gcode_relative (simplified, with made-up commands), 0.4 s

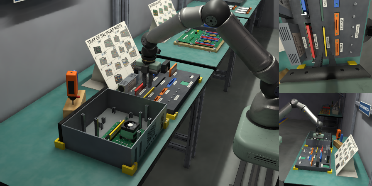R 593 -16 110, 0 0 -100, -100 3 0, 18. Base. Camera 92 1221 800, 35 -80 -49, -91 -42 3

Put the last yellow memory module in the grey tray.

G91 G1 X1.6 Y89.4 Z21.2
